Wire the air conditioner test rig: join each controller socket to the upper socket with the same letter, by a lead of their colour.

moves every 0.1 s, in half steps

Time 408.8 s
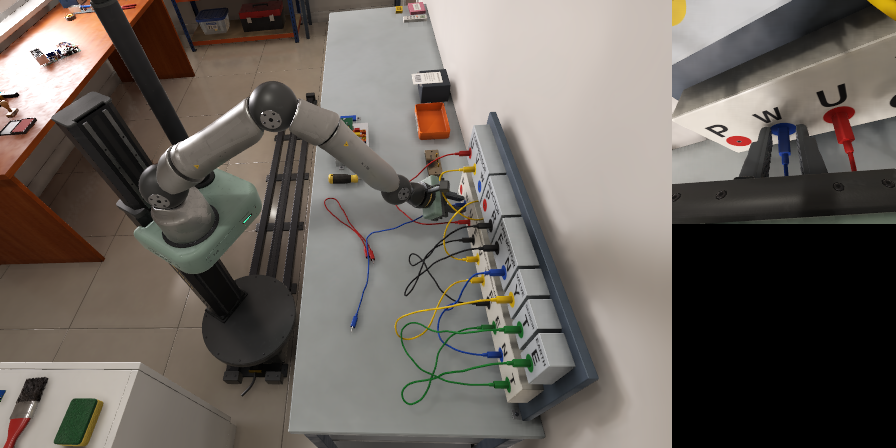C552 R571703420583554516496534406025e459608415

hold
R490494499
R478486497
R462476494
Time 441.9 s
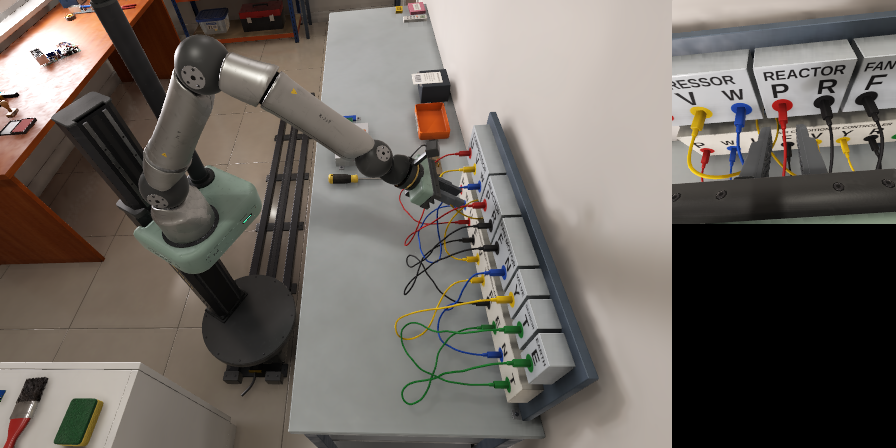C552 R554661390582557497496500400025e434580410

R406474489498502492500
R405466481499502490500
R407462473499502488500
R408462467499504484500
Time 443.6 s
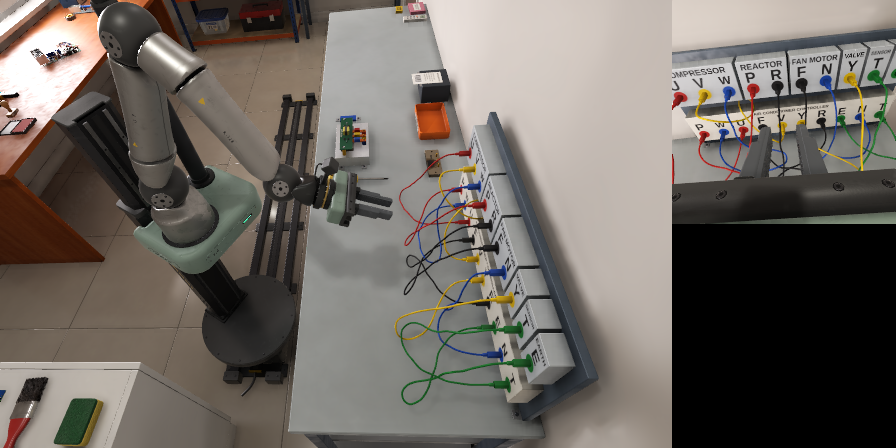C552 R516651376593536491491500400025e406565414

done
